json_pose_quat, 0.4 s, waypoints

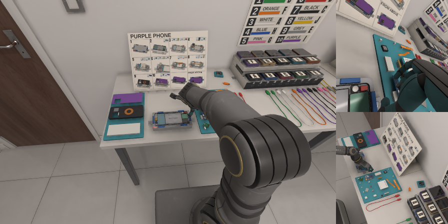R 473 -14 39, 2 4 -100, 69 -72 -2, 28, tips 13 12 91, 13 67 92, 6 36 62. Base. Head -5 48. Camera 18 152 556, 67 -6 -74, -9 -100 0
{"arm": {"position": [0.473, -0.014, 0.039], "rotation": [0.016, -0.927, -0.374, -0.017], "gripper": 0.028, "thumb": [0.013, 0.012, 0.091], "index": [0.013, 0.067, 0.092], "middle": [0.006, 0.036, 0.062]}, "base": [0.000, 0.000, 0.000], "head": [-0.086, 0.838]}

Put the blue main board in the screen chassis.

{"arm": {"position": [0.468, -0.048, 0.030], "rotation": [-0.001, -0.995, -0.095, 0.018], "thumb": [0.012, 0.012, 0.091], "index": [0.013, 0.067, 0.091]}, "head": [-0.088, 0.837]}
